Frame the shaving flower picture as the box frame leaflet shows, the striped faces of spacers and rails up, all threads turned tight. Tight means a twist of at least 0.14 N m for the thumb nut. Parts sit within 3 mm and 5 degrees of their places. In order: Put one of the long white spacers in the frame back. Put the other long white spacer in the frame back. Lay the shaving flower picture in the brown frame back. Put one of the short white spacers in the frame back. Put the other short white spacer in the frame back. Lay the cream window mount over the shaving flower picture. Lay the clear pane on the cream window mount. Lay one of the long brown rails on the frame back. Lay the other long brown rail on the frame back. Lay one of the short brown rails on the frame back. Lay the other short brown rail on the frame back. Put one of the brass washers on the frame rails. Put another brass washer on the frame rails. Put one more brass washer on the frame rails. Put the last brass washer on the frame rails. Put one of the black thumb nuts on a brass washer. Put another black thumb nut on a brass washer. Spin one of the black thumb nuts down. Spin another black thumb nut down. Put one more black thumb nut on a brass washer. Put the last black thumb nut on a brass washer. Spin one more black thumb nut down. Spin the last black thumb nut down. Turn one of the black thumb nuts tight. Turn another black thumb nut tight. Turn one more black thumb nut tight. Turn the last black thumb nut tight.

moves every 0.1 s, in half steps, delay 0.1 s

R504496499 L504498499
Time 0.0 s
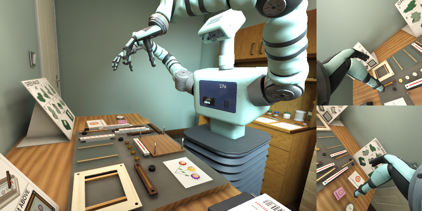C511 R451497471500600500419500441081t513490603i518589604m503590605e517473538 L485495374500600500581500559081t513510603i518411604m503410605e563458341

B497503497
L504496499 B490512491
B480523483
B472533476
B467540470
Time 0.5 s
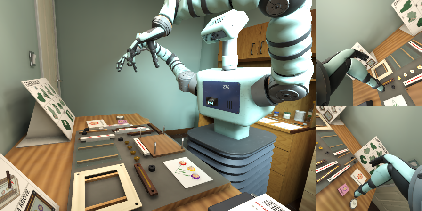C511 R460498474501600500417501445081t513490603i518589604m503590605e527473538 L490495376501600500583499556081t513510603i518411604m503410605e567457340

B464544468
B464543468
B467539471
B474531476
B482522483
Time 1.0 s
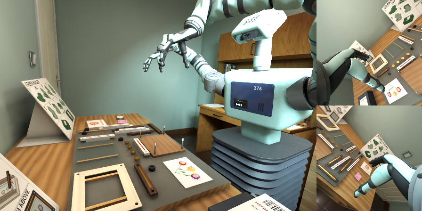C511 R495497480500600500411500454081t513490603i518589604m503590605e566473537 L514494379500600500589500546081t513510603i518411604m503410605e583458335

B491511491
hold
hold
hold
hold
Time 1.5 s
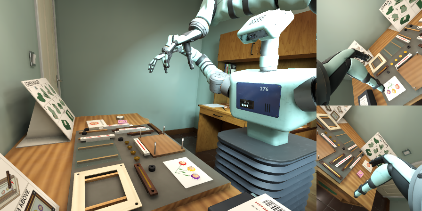C511 R499498482501600500410500457081t513490603i518589604m503590605e577473536 L516495380501600500590499544081t513510603i518411604m503410605e587458334

hold
hold
hold
R498500500
hold
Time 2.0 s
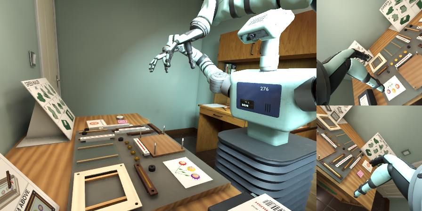C511 R501497481500600500410500457081t513490603i518589604m503590605e577473536 L517494380500600500590500544081t513510603i518411604m503410605e588458334

hold
hold
L499494496496504503500
L491492495493510507500
L481490493490516512500e500502498
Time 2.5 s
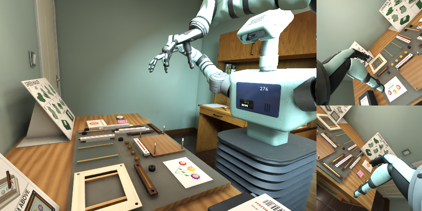C511 R501497482500600500410500457081t513490603i518589604m503590605e577473536 L516494380498600497592503540081t513510603i518411604m503410605e587458333

L474486490484522515500e502500498
L468480489479528518500e501502496
L461476489472534523500e499504496
L457470487462540527500e499506494
L455462488455544530500e499506492
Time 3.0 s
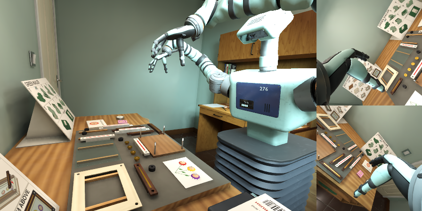C511 R500497482500600500410500457081t513490603i518589604m503590605e577473536 L504489376476594477596527508081t513510603i518411604m503410605e588458332

L452456490445548532500e499506492
L452448494431552536500e499508492
L456442502419554539500e498510490
L461436509408554543500e500508490
L471432517396554545500
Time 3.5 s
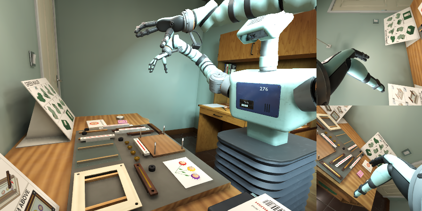C511 R500497482500600500410500457081t513490603i518589604m503590605e577473536 L489473375430549448571537439081t513510603i518411604m503410605e588460330

L483436529385552549500
L493442542375548552500
L505454554368546556500e498512488
L519472564362544559500e497516484
L533496569361544563500e502512486
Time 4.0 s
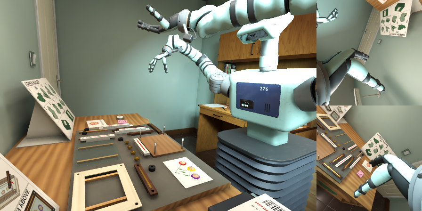C511 R500497482500600500410500457081t513490603i518589604m503590605e577473536 L487457388409464479533469411081t513510603i518411604m503410605e589461328

L545520573363548563500e502510487
L555546570366550558500
L560568552370552555500
L556588529373552551500
L549602502376550548500
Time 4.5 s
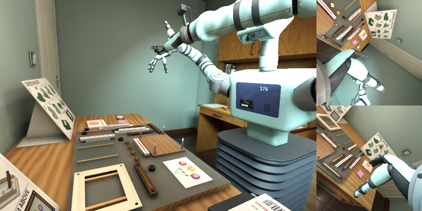C511 R500497482500600500410500457081t513490603i518589604m503590605e577473536 L502473409458468585548413490081t513510603i518411604m503410605e590463324

L540608473379548542500e500510490
L531604448382544535500e501508492
L522594427389540530500e501508492
L515580412396536522500e501506494
L509564403403530515500e501504496
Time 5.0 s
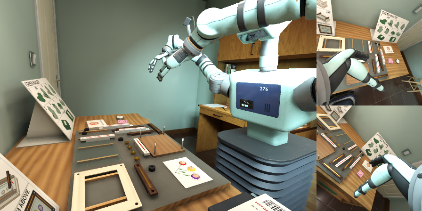C511 R500497482500600500410500457081t513490603i518589604m503590605e577473536 L510503393493560580579455541081t513510603i518411604m503410605e591465321

L507548401412526509500e498504498
L505532404424520505500e499504496
L505518412434514504500e500502498
L505508422441512500500e498502500
L505502434451508498500e498502500
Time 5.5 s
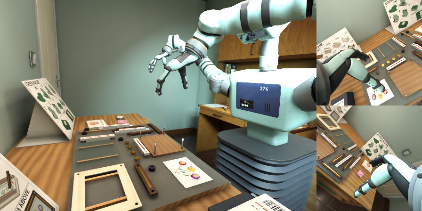C511 R500497482500600500410500457081t513490603i518589604m503590605e577473536 L511513368498596528589488545081t513510603i518411604m503410605e592465319

L505498448461504499500e498502500
L505496460471504499500e498502500
L506496475482502499500e498502500
L504494487492500499500
L503496495
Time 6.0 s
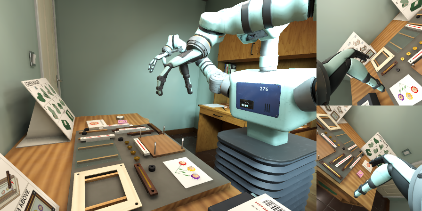C511 R500497482500600500410500457081t513490603i518589604m503590605e577473536 L512514356500600500590500543081t513510603i518411604m503410605e592466319

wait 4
L504496499
L506494499
hold
hold
hold
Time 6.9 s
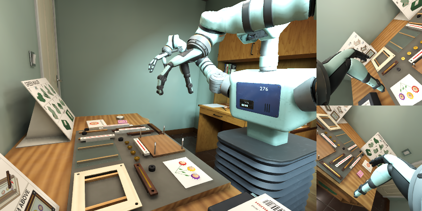C511 R500497482500600500410500457081t513490603i518589604m503590605e577473536 L512513355500600500590500543081t513510603i518411604m503410605e593465319

R502496500
R496496499501500504500
R486494500502498510500
R474492503503496516500
R460488503503494520500
R450486505505494528500
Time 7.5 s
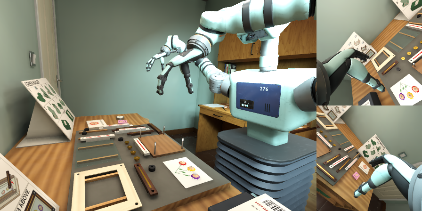C511 R495496482492600501411493455081t513490603i518589604m503590605e576474536 L512513355500600500590500543081t513510603i518411604m503410605e593465319

R440482504506492533500
R432476504509488539500
R425472501514486546500
R420466498519484551500e459520499
R417460492524482557500e455522496
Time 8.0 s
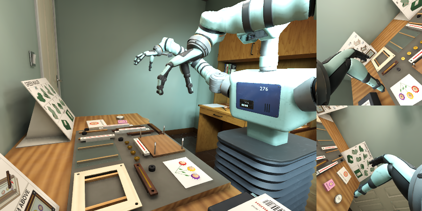C511 R474491483457590507424468444081t513490603i518589604m503590605e569477536 L512513355500600500590500543081t513510603i518411604m503410605e593465319

R418454486530480564500e454518492
R423448475534476569500e453518488
R430442462541472572500e451516484
R440442448550468575500
R455442431556466577500
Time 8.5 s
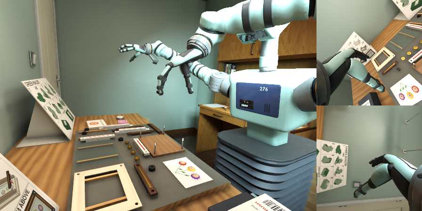C511 R451476477411544514465457417081t513490603i518589604m503590605e556482534 L512513355500600500590500543081t513510603i518411604m503410605e593466319

R473450413561464581500
R490462396567458582500
R508480383573454583500
R525500374577452582500
R538526369583448579500
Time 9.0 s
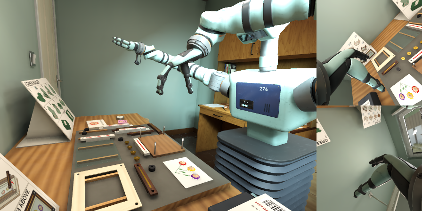C511 R446465449407470479518513402081t513490603i518589604m503590605e542485526 L512513355500600500590500543081t513510603i518411604m503410605e593465319

R547554376585446577500
R554580389586442572500
R553600409589440568500
R549612434590442561500e463482441
R540618462591442553500
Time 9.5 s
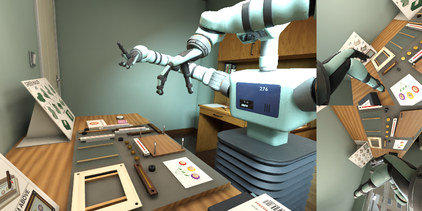C511 R462491415471476407516594471081t513490603i518589604m503590605e528482510 L512513355500600500590500543081t513510603i518411604m503410605e593465319

R529612489592444547500
R517604515592450541500
R504586536589456533500
R493564550586464527500e483478440
R486540559581470524500e486482446
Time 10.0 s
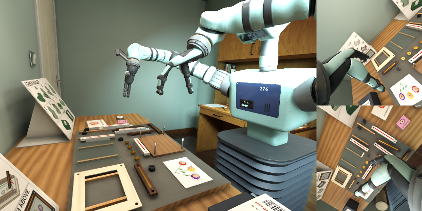C511 R465520421511555417477583551081t513490603i518589604m503590605e523476495 L512513355500600500590500543081t513510603i518411604m503410605e593465319

R482520562577478521500e491480447
R482502560572484518500e495480448
R481486556564490515500e498482454
R482474550557494514500e499484458
R487468543549498512500e499486462
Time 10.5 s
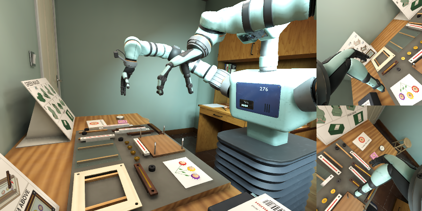C511 R460522439509595469457532585081t513490603i518589604m503590605e522470484 L512513355500600500590500543081t513510603i518411604m503410605e593465319

R490468536541500511500e500488465
R493470528534502510500e499494470
R496472521526502508500e497496474
R498476514519502507500e501496482
R501484508513502504500
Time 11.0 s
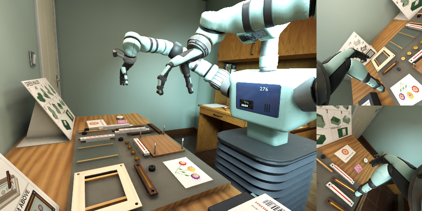C511 R457515447502600496457505590081t513490603i518589604m503590605e523468479 L512513355500600500590500543081t513510603i518411604m503410605e593465319

R503490504
R502494502502500502500
hold
hold
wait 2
R506494499
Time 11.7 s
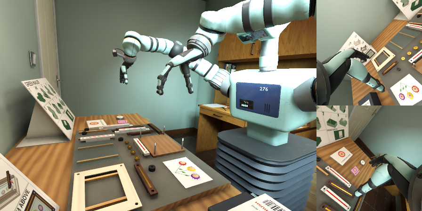C511 R457514448500600500457500591081t513490603i518589604m503590605e523467478 L512513355500600500590500543081t513510603i518411604m503410605e593465319

hold
hold
hold
R504504499 L502504500
R502520500e495518493 L500520498e491522497
R500536498500500498500e492530491 L500536498500500498500e487538494
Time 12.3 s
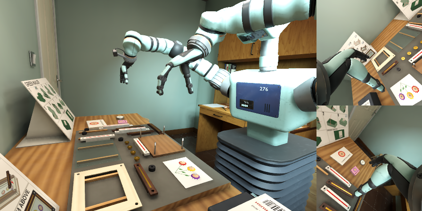C511 R457514448500600500457500591081t513490603i518589604m503590605e523467478 L512514355500600500590500543081t513510603i518411604m503410605e593466319

R498550498e488540492 L497550496e484548491
R498550498e489538498 L498550498e486548488
R504542499e489538498 L504544499e488546488
R506534501e491538497 L506536501e488544490
R506536501e489542498 L506536501e486548488
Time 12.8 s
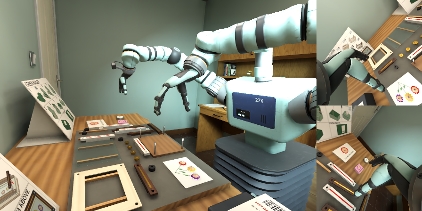C511 R456529448501600500457500591081t513490603i518589604m503590605e521478478 L511529355501600500590499543081t513510603i518411604m503410605e589479315

R504536499e489542498 L502536500e486550488
R502532500e491540497 L502534500e486548490
R504530501e492540499 L504532501e488548488
R507522503e496536501 L507522503e490544490
R509506503500500502500e500524498 L509506503500500502500e495530495
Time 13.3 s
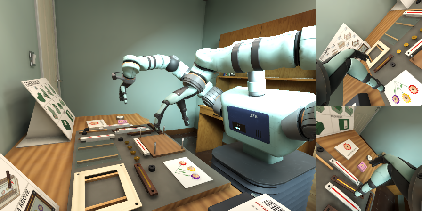C511 R456540448501600500457500590081t513490603i518589604m503590605e519488480 L511540355501600500590499543081t513510603i518411604m503410605e587492312

R509494503e501508494 L509494503e498514498
R506490501
hold
hold
hold
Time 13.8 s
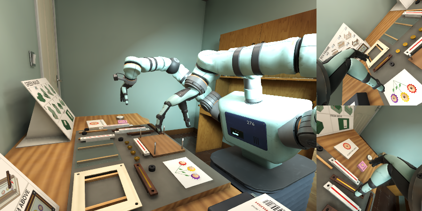C511 R457539448500600500457500590081t513490603i518589604m503590605e521488481 L513539356500600500590500543081t513510603i518411604m503410605e587493312

R498506500t500504501i500496501m500495500
R498510500t500510501i500490501m500490500
R498510500t500511501i500488501m500488500e486518498
R496510501t500513500i500488500m500488500e484520499
R494514503t500511500i500489500m500488500e483520497
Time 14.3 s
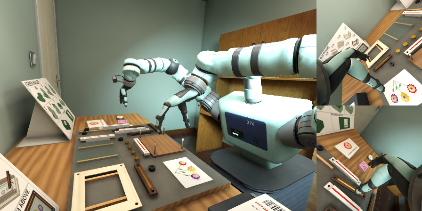C511 R456541448500600500457500590070t513498605i518580606m503581605e519490481 L512539355500600500590500543081t513510603i518411604m503410605e587493312

R494516501t500511500i500489500m500488500e483520497
R492520501t500513500i500489500m500488500e481524497
R488524502t500503500i500499500m500499500
R486528502t500508499i500497499m500499499
R486528502t500501500i500496500m500496500
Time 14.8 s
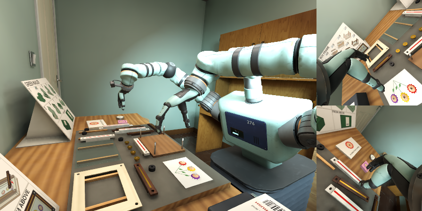C511 R453547449500600500457500590039t513514605i518565606m503565605e516495482 L512539355500600500590500543081t513510603i518411604m503410605e587493312

R488528502t500504500m500495500
R488530502t500502500m500496500
R488530502t500504500i500498500m500499500
R488530502t501510498i500494498m500497499
R486528502t500501500i500498500m500499500
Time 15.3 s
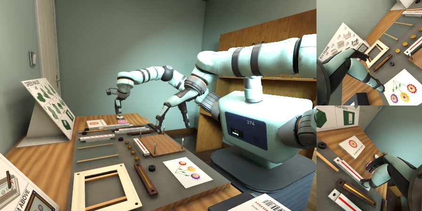C511 R449556449500600500457500590032t513517604i518561606m504562605e512500481 L512539355500600500590500543081t513510603i518411604m503410605e587493312

R486528502i500501500
R490524502
R492518501
R494514501
R496512501t500499500
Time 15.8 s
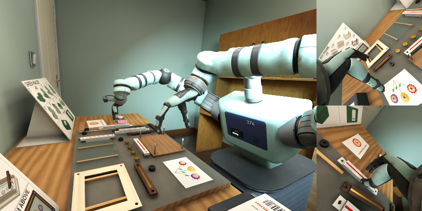C511 R445564450500600500457500590029t513519604i518560605m504561605e509504479 L512539355500600500590500543081t513510603i518411604m503410605e587493312

R496512501
R496510501
R498504500
hold
hold
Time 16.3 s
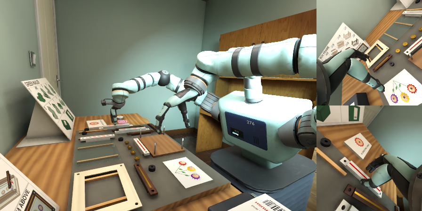C511 R443568450500600500457500590030t513518604i518561605m504561605e508507478 L512540355500600500590500543081t513510603i518411604m503410605e587493312

R504508501
R506520501
R504522499
R502520500t500502500i500498500m500498500
R502510500t500505500i500496500m500495500
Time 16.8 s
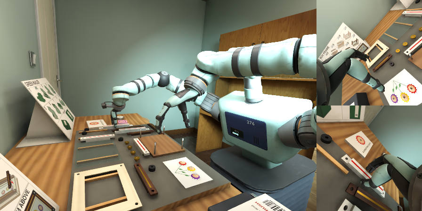C511 R443573450500600500457500590030t513518604i518561605m504561605e507509478 L512540355500600500590500543081t513510603i518411604m503410605e587493312

Ri500496500
Rt500504500i500495500m500495500
Rt500504500i500495500m500495500
Ri500495500m500495500
Rt500501500i500495500m500495500
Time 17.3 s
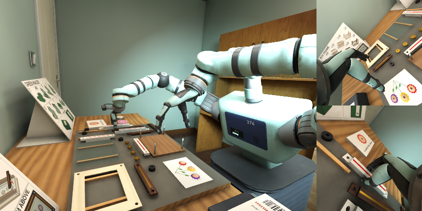C511 R443574450500600500457500590019t513523604i518555605m504555605e507509478 L512539355500600500590500543081t513510603i518411604m503410605e587493312

Rt500503499i500498499m500500499
Rt501510497i500495498m500499499
Rt501517495i500493497m500497498
Ri499491497
Ri499490497m500494498
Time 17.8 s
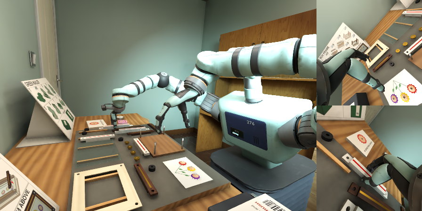C511 R443574450500600500457500590016t513525604i518553605m503554605e507509478 L512540355500600500590500543081t513510603i518411604m503410605e587493312

hold
R504494501
R504480501t502515495
R506462499500502500500
R515444493500508500500
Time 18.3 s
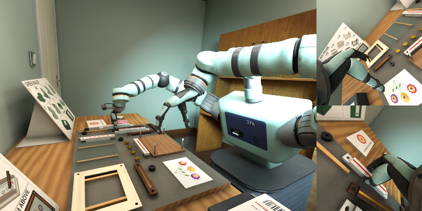C511 R444571450500600500458500591015t513525604i517553605m503553605e508507479 L512540355500600500590500543081t513510603i518411604m503410605e587493312

R530432487500516500500
R564438470500536500500
R594452455500556500500
R608458446502564500500
R612462446502566500500
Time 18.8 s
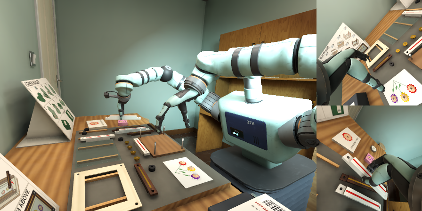C511 R459557443499600500489500599015t513525604i517553605m503553605e512497473 L512540355500600500590500543081t513510603i518411604m503410605e587493312

R612472446502568498500
R612486446499570496500
R612494446500568498500
R613498448500568498500e487520494
R615500447499570496500e482530501
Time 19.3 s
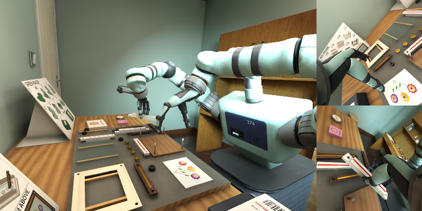C511 R486552429499600500545500589015t513525604i517553605m503553605e513495469 L512540355500600500590500543081t513510603i518411604m503410605e587493312

R613498448499568496500
R603498451499562496500
R588502460499554496500
R559516475499536496500t500514496
R530526489499518496500
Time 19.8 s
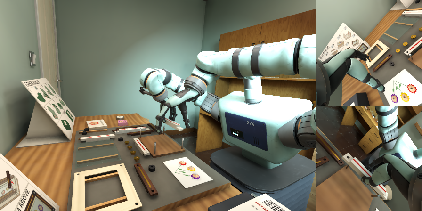C511 R515553415500600501589500547015t513525604i517553605m503553605e507508472 L512539355500600500590500543081t513510603i518411604m503410605e587493312

R513520496
hold
hold
hold
R500506502498500500500
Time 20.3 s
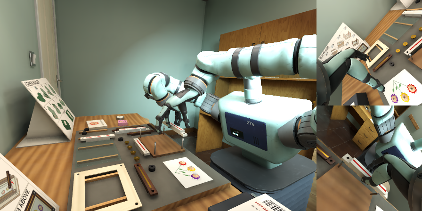C511 R518557414501600501591498542015t512525604i517552605m503553605e506510472 L512540355500600500590500543081t513510603i518411604m503410605e587493312

R498514502
R498510502
R500504500
R502502502500500502500
hold
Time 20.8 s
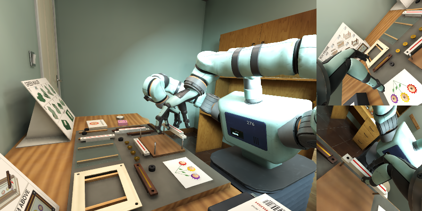C511 R517559414501600500591499542015t512525604i517552605m503553605e505511473 L512540355500600500590500543081t513510603i518411604m503410605e587493312

R504500501
R504502499
R504502499
R502502500
hold
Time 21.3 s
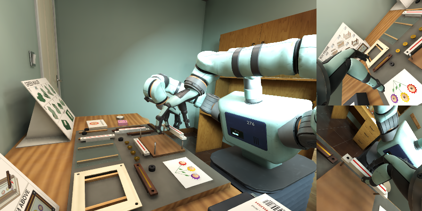C511 R517561414501600500591499542015t512525604i517552605m503553605e505512473 L512540355500600500590500543081t513510603i518411604m503410605e587493312

R500500500
R502502500
R504504501
hold
hold
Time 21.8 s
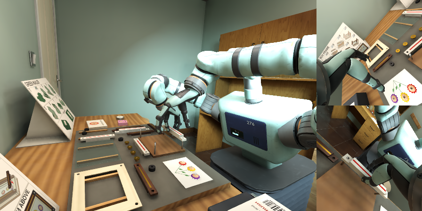C511 R517562414501600500591499542015t512525604i517552605m503553605e505512473 L512540355500600500590500543081t513510603i518411604m503410605e587493312

hold
R502510500
R502524500
R502530502
R502530502
